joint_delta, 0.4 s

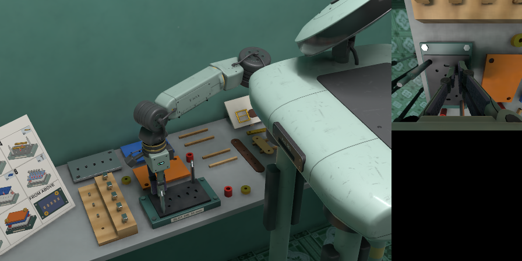R joints 3 103 -86 120 -75 86 20, 439 353 840, -2 0 -100, 99 13 -2, 5. Torso joints 594. Base. Camera -632 519 1774, 80 -21 -57, -29 -96 -5

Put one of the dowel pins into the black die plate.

R499497493501494496501495 B500500500
